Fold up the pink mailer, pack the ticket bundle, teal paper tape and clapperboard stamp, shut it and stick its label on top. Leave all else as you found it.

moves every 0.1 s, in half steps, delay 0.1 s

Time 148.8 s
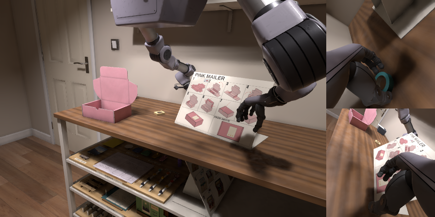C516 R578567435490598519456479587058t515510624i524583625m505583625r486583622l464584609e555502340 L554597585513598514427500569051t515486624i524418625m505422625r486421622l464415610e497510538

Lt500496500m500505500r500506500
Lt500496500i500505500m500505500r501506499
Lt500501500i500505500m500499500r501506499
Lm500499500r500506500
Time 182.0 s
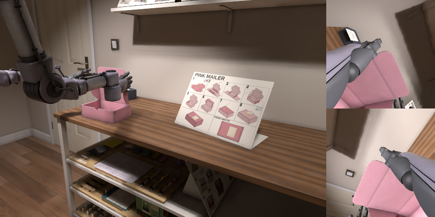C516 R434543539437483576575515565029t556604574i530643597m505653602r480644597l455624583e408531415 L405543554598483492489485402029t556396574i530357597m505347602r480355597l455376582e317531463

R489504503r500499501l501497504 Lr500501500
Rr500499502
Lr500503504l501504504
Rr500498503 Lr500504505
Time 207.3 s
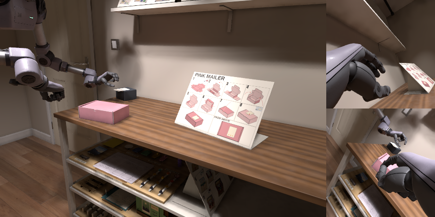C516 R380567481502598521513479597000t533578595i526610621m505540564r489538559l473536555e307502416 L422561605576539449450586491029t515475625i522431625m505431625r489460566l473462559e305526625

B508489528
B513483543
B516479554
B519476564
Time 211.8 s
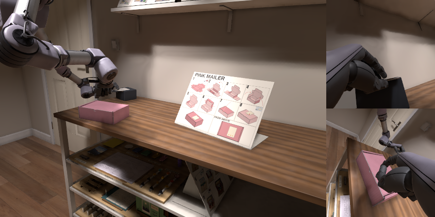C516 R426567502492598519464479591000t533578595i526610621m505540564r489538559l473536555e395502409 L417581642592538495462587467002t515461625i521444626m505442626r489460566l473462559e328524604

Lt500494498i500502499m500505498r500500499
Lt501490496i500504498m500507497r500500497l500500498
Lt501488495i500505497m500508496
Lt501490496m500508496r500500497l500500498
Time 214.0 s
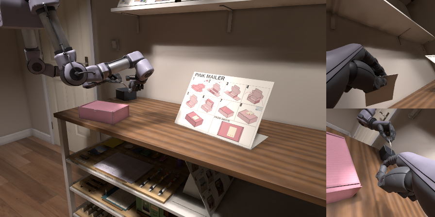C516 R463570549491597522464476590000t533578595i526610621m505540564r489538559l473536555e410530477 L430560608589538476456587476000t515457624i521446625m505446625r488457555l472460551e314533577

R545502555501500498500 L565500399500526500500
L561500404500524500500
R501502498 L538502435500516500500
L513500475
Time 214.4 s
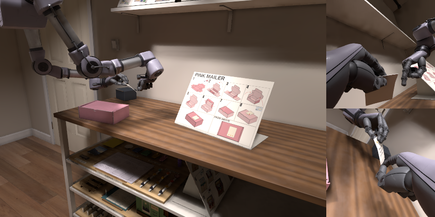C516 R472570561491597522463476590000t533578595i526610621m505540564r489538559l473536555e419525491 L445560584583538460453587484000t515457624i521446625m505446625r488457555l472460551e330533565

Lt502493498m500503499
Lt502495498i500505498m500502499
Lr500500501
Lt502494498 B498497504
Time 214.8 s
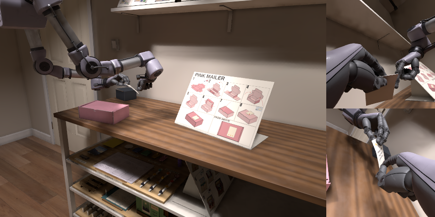C516 R472570562491597522463476590000t533578595i526610621m505540564r489538559l473536555e419525491 L445560583583538459453587485000t515457624i521446625m505445625r488457555l472460551e330533565

B495490511
B490482520
L501502496 B486474529
B483467538
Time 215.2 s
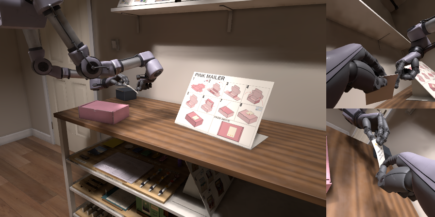C516 R471570561491597522460476589000t533578595i526610621m505540564r489538559l473536555e420525489 L443560582584538461453587484000t516458624i521446625m505446625r488457556l472460551e329533561

B480460546
B478454553
B476449557
R500500500 B473444563
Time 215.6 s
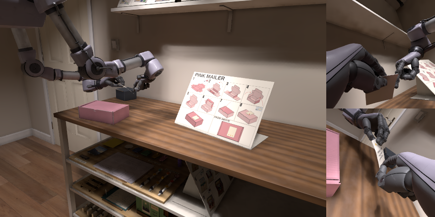C516 R467570560488597520449476583000t533578595i526610621m505540564r489538559l473536555e426525482 L437560577588538472455587478000t516458624i521446625m505446625r488457556l472460551e327533541

B471440568
B471438571
B470435573
B470435573
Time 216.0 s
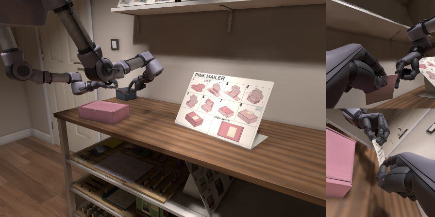C516 R462570556484597517434476571000t533578595i526610621m505540564r489538559l473536555e437525472 L429560567592538490461587470000t516458624i521446625m505446625r488457556l472460551e328533510

B470436573
B471438570
B472441566
B474445562
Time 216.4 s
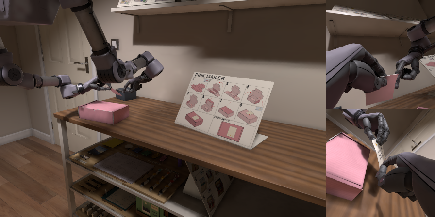C516 R458570552480597513420476555000t533578595i526610621m505540564r489538559l473536555e452525464 L423560555592538510468587462000t516458624i521446625m505446625r488457556l472460551e337533477

B476449559
B478454553
B480460545
B483466539
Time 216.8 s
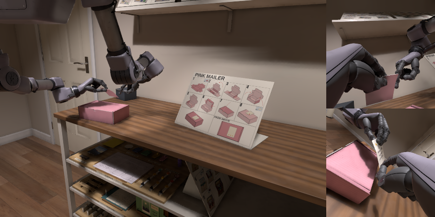C516 R455570547478597510411476538000t533578595i526610621m505540564r489538559l473536555e467525459 L420560544588538528476587456000t516458624i521446625m505446625r488457556l472460551e352533449

B486473531
B490481522
B494489513
hold
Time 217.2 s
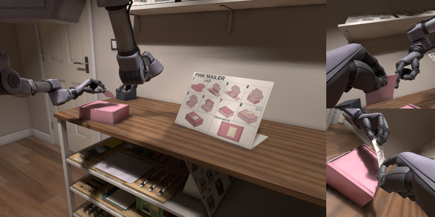C516 R454570545478597508408476531000t533578595i526610621m505540564r489538559l473536555e472525458 L420560539586538535480587455000t516458624i521446625m505446625r488457556l472460551e358533440

hold
hold
hold
hold
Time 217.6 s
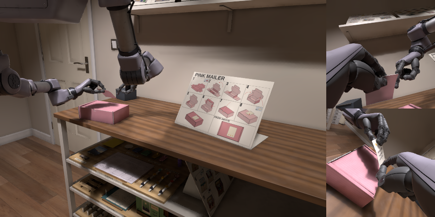C516 R454570545477597508408476531000t533578595i526610621m505540564r489538559l473536555e472525458 L419560539585538536480587454000t516458624i521446625m505446625r488457556l472460551e358533440

hold
R477520513 L504522499
R458536524499502502500 L509544499500502500500
R467526518 L503546497
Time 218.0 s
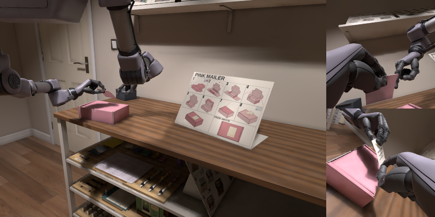C516 R452572546477597508408476531000t533578595i526610621m505540564r489538559l473536555e471525459 L420562538585538536480587454000t516458624i521446625m505445625r488457556l472460551e358533441

L499540491
R503502499501500498500 L496536486
R496506499 L492536485
R477524501 L492534487
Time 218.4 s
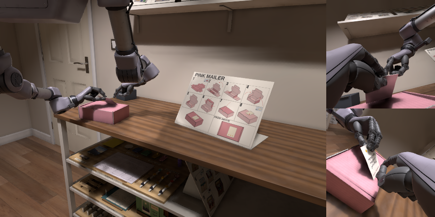C516 R448575548477597508408476531000t533578595i526610621m505540564r489538559l473536555e468524462 L420571536586538535480587455000t516458624i521446625m505445625r488457556l472460551e357532445

R462546500 L494530487
R471548499 L496518492
R490538499
R502532501 L502502501
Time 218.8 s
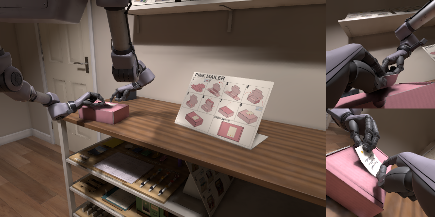C516 R442583548477597508408476531000t533578595i526610621m505540564r489538559l473536555e464523463 L419577534586538535480587455000t516458624i521446625m505445625r488457556l472460551e356532448

R502530501
R501524498
Ri500497502
R497514497 Lt501494498
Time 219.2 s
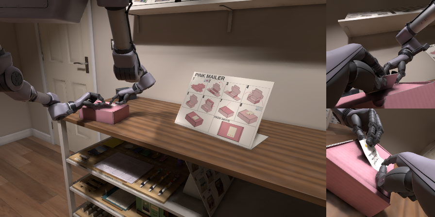C516 R443587548475596508408474531000t533578595i527617618m505540564r489538559l473536555e465522465 L419577534586538535480587455000t516458624i521446625m505446625r488457556l472460551e356532448

Ri499494503 Lm500501499
Ri499492504 Lt501495499i500503499
R495514496i499491504 Lt500498500i500501500
R497516497i499490504 Lt500501500i500499500m500500501
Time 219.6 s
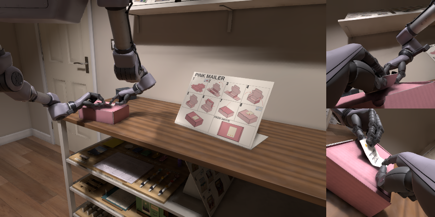C516 R443588548474596509409473531000t533578595i527618618m505540564r489538559l473536555e465522465 L419577534586538535480587455000t516458624i521446625m505445625r488457556l472460551e356532448

Ri499489504 L499498497m500499501
R497516497i499488505 L499496497t500501499m500498500
Ri498484506 L496496492t500501500i500499500
Ri498483507 L493496489t501503500i500497500m500496500
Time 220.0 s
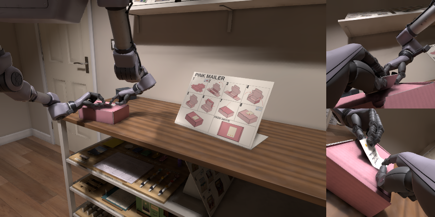C516 R443588548474596509409472530000t533578595i527617618m505540564r489538559l473536555e465522465 L419577534586538535480587455000t515459624i521445625m505445625r488457556l472460551e356532447

Ri498482507 L489498482t502507500i501494500m500494500r500501503l500501502
Ri498481507 L487498475t503507499m500496500r500502506l500501504
Ri498483506 L483500463r500502506l501502505
Ri498480506 L480498458t506501499r500501505l500501505
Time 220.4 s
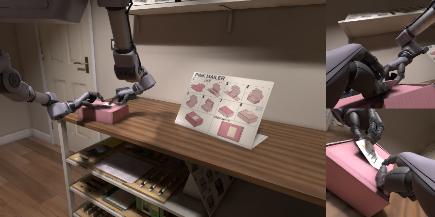C516 R442588548473596509409472529000t533578595i527617618m505540564r489538559l473536555e465522465 L418576532585538535480587455014t511469625i522440625m505439625r488459559l473461553e355532444

Ri498479507 L484500465t507499499r500501504l500501504
Lt505499499
Ri498477507 Lt502499499r500500502
Ri498478507 Lt500498500l500500501
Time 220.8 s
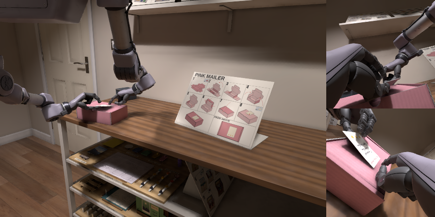C516 R442588549473596509409472530000t533578595i527616619m505540564r489538559l473536555e465522466 L415576526586538535480587455016t518470624i522439625m505439625r489460565l473463559e354533437

hold
Ri498477507 Lt498498501
Ri498476507
Ri497475507 Lt498499501
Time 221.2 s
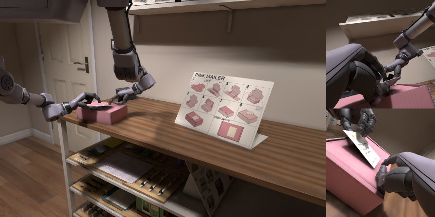C516 R442587549473596509409472530000t533578595i527616619m505540564r489538559l473536555e465522466 L415576526586538535480587455013t517468624i522439625m505439625r489460566l473463560e354533437

Ri497474507
Ri497474507 Lt499500500
Ri497473507 Lt499500500
L500500494
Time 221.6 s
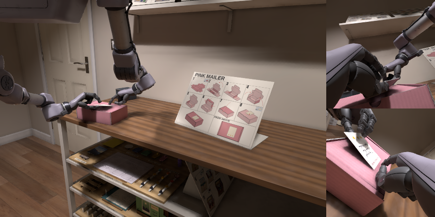C516 R441587549473596509409472530000t533578595i527615619m505540564r489538559l473536555e465522466 L415576526586538535480587455013t515467625i522439625m505439625r489460566l473463560e354533437

Ri497472507 L495500484
Ri497472507 L490502478
Ri497471507
Ri497470507 L500500494
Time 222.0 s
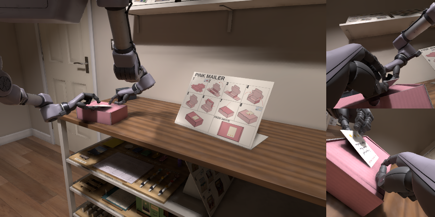C516 R441587549473596509409471530000t533578595i527614620m505540564r489538559l473536555e465522466 L414576524586538535480587455013t515467625i522439625m505439625r489460566l473463560e353534435

Ri497470507 Lt500501500
Ri497469507
hold
Ri497469506 Lt500499500
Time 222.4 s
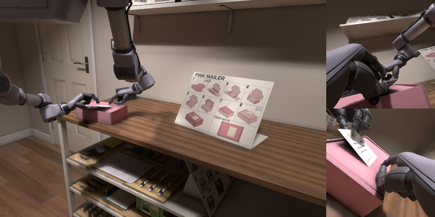C516 R441587549473596509409471530000t533578595i527612620m505540564r489538559l473536555e465522466 L414576523586538535480587455014t515468625i522439625m505439625r489460566l473463560e353534434

Ri497469506 Li500503501m500504501
Ri497468506 Li500504501
Li500505500m500505500
Li499507500m500506500
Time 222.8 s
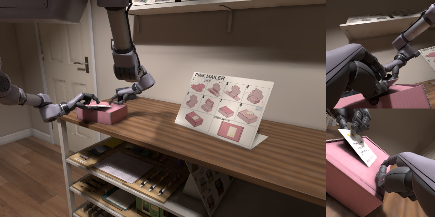C516 R441587549472596509409471530000t533578595i527612621m505540564r489538559l473536555e465522466 L414576523586538535480587455011t515467625i522441626m505442626r489460566l473463560e353534434

Ri497468506 Li499507500m500506500
Ri497467505 Lt500498499i500503499m500501499
Lt501494498i500502498m500500498r500500499l500500499
Lt501490497i500502498m500501498r500500497l500500497
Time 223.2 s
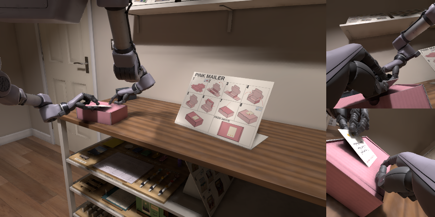C516 R441587549472596509409471530000t533578595i527611621m505540564r489538559l473536555e465522466 L414576524586538535480587455003t515466624i521449625m505447625r489460566l473463560e353534434

Ri497468505 Lt501490497i500503498m500503498
Lr500500497l500500497
Li500504499m500503499r500500497l500500498
Ll500500498
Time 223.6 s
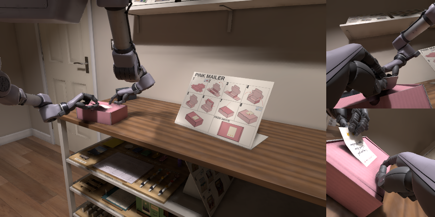C516 R441587549472596509409471530000t533578595i526610621m505540564r489538559l473536555e465522466 L414576524586538535480587455000t515460623i521448624m505448624r489460563l473462557e353534434

Ri497469505 Li500505498r500500497l500500498
Ll500499498
Lt501493498m500503499r500499497l500499498
L503502497l500499498
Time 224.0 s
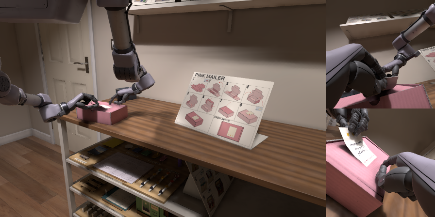C516 R441587549472596509409471530000t533578595i526610621m505540564r489538559l473536555e465522466 L414576524586538535480587455000t515461623i521449624m505448624r489460559l473462554e353534434

Ri497470505 Lr500499498l500499498
Lr500499498
Ll500499499
hold
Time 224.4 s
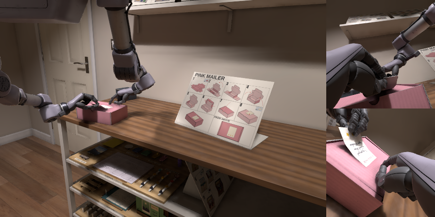C516 R441587549472596509409471530000t533578595i526610621m505540564r489538559l473536555e465522466 L414576523586538535480587455000t515460623i521449624m505449624r488458556l472461551e353534434

L503496499
Ri497470506 L502482501
L504468506
Ri497470506 L507462511
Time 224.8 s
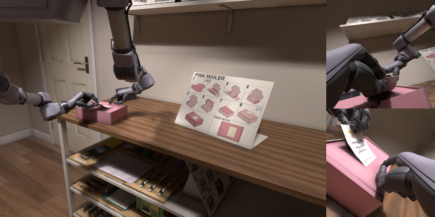C516 R441587549472596509409471530000t533578595i527611621m505540564r489538559l473536555e465522466 L414572524586538535480587455000t515460623i521449624m505449624r488458556l472460551e353534432

R511512491 L510458516
R509488490 L511460518
R509466492497504491500 L513464523
R506454500i498482502 L513476523
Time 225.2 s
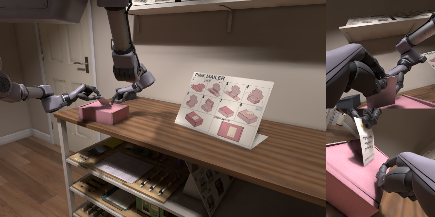C516 R442584548474596509409473531000t533578595i525594626m505540564r489538559l473536555e465523464 L416565528586538535480587455000t515460623i521449624m505449624r488458556l472460551e355534431

R504448508i500498500 L513488525
R501456509i502516497 L510498527
R501474503i502523495 L508502520
R500488500i502520495 L506504508
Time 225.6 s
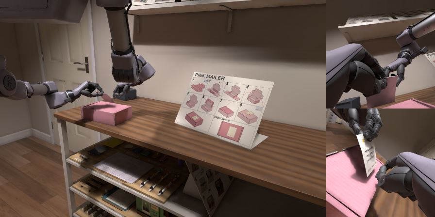C516 R443574549477597509409475532000t533577595i525593626m505540564r489538559l473536555e464524462 L419563533586538535480587455000t515460623i521449624m505449624r488458556l472460551e357533435

Ri501512497 L501502503
hold
hold
hold
hold
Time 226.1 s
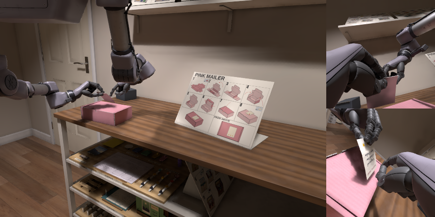C516 R443573549477597508409475532000t533578595i526610622m505540564r489538559l473536555e464524462 L419563534586538535480587455000t515460623i521449624m505449624r488458556l472460551e357533437

R499500502 L497502501
hold
hold
R500502500
hold
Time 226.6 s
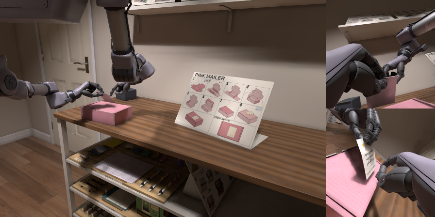C516 R443573550477597508409475532000t533578595i526610622m505540564r489538559l473536555e464523463 L419563534586538535480587455000t515460623i521449624m505449624r488458556l472460551e357533437

R502500501
R513500494500502500500 L515504501
R527502484499506497500 L531506502500498500500
R530504478 L535514501
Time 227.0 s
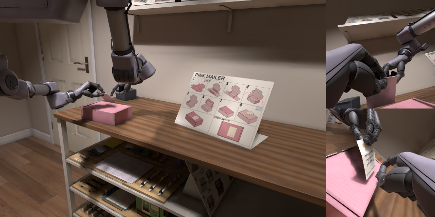C516 R444574549477597508409476533000t533578595i526610622m505540564r489538559l473536555e464524462 L420563534586538535480587455000t515460623i521449624m505449624r488458556l472460551e358533437

R526508479500502500500 L525522500
R514512484 L509532492
R501516484 L497542482
R493524483 L489546477
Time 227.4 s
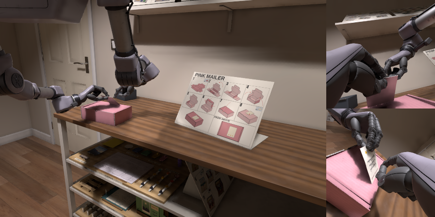C516 R449576544478597509409476535000t533578595i526610622m505540564r489538559l473536555e468526456 L425570533585538536480587454000t515460623i521449624m505449624r488458556l472460551e360533440

R490530484 L488542479
R495534490 L492526487
R497538495 L497510495
R499536497
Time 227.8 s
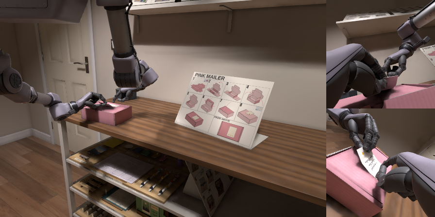C516 R447582542478597508409476535000t533578595i526610622m505540564r489538559l473536555e467527455 L423576529585538536480587454000t515460623i521449624m505449624r488458556l472460551e359533441

R500532500 Lm500504498r500499500l500499500
R500526500
R501522498
R497520497
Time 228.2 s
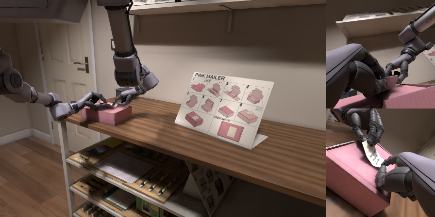C516 R448587542476597509410474534000t533578595i527615619m505540564r489538559l473536555e467526456 L423576530585538536480587454000t516460623i521448624m505449624r488457556l472459551e359532441

hold
hold
Ri499493503
Ri499492503
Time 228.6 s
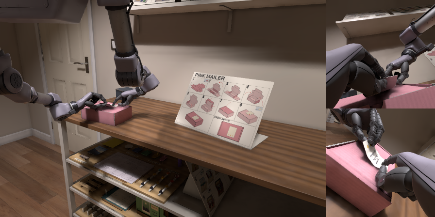C516 R448587542475596510410473534000t533578595i527617619m505540564r489538559l473536555e468526456 L423576530585538536480587454000t516460623i521448624m505449624r488457556l472459551e359533441

Ri499491504
Ri499490504 L496500499
Ri499487505
R497514497i499488504
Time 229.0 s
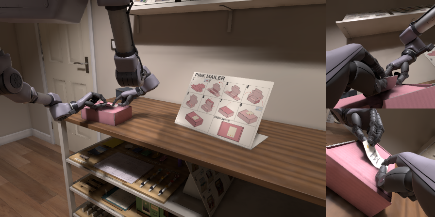C516 R448587542474596510410473534000t533578595i527616619m505540564r489538559l473536555e468526456 L423576530585538536480587454000t516460623i521448624m505449624r488457556l472459551e359533441

Ri499488504
Ri499488504
Lt500496499i500503499m500502499
Ri499488505 Lt500499500i500501500m500501500
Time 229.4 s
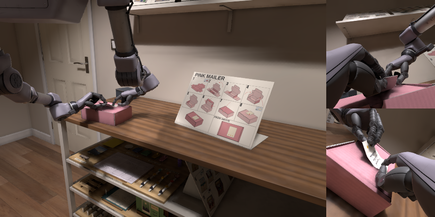C516 R447587542474596510410473534000t533578595i527615619m505540564r489538559l473536555e468526456 L423576530585538536480587454000t516460623i521448624m505449624r488457556l472459551e359533441

Ri499487505 Lt500501500i500499500m500499500
hold
Ri498485505 Lt500501500i500499500m500498500
Ri498485506 Lt500501500i500498500
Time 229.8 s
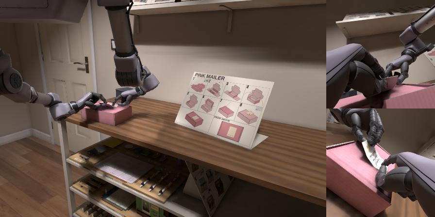C516 R447587542474596510410472534000t533578595i527614619m505540564r489538559l473536555e468526456 L423576530585538536480587454000t516462623i521448624m505449624r488457556l472459551e359533441

Ri498484506 Lt500504500i500496500m500496500
Ri498483506 Lt500505500
Ri498481506
Ri498481506
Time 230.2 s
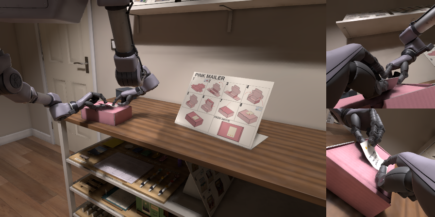C516 R447587542474596510410472534000t533578595i527613620m505540564r489538559l473536555e468526456 L423576530585538536480587454006t516466623i521444624m505445624r488457556l472459551e358533441

Ri498480506 Lt499501500
hold
Ri498480506
Lt499499499
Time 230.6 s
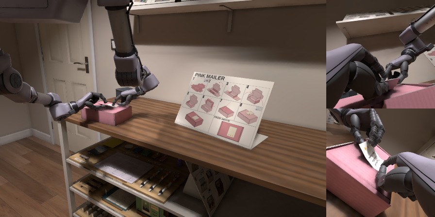C516 R447587542474596510410472534000t533578595i527612621m505540564r489538559l473536555e468526456 L423576530585538536480587454008t516467623i521444624m505444624r488457556l472459551e359533441

hold
hold
Lt499498500
L497498497
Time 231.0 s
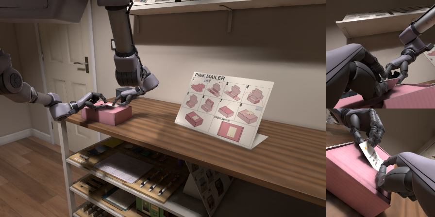C516 R447587542474596510410472534000t533578595i527612621m505540564r489538559l473536555e468526456 L423576530585538536480587454008t516467623i521444624m505444624r488457556l472459551e359533441

L494498492
L494500487
Ri498480505 L490500484
L488498479t502497499
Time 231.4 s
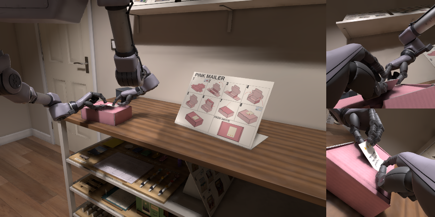C516 R447587542474596510410472534000t533578595i527612621m505540564r489538559l473536555e468526456 L423576529585538536480587455008t513468624i521444624m505444624r488457556l472459551e358533440

L487500477
Ri498479505 L489500482t506495499
hold
Ri498478505 Lt507494498
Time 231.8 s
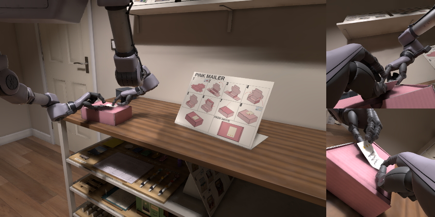C516 R447587542473596510410472533000t533578595i527612621m505540564r489538559l473536555e468526456 L421575527585538536480587455008t512468624i521444624m505444624r488457556l472459551e358533437

Lt507495498
Lt507495498
Ri498478505
Lt501500500i500498500m500498500r500501502l500501502
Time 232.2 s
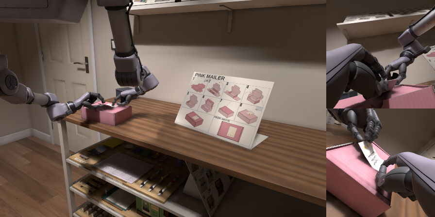C516 R446587542473596510410472533000t533578595i527611621m505540564r489538559l473536555e468526456 L421575526585538536480587455004t518463622i521444624m505444624r488457556l472459551e358533437

Lt497504502i500496501m500496501r500501505l501502505
Lt496504502m500496501r500501505l501502506
Lm500497501r500501505l500502505
L501500498t499501501i500499500r500501505l500501503
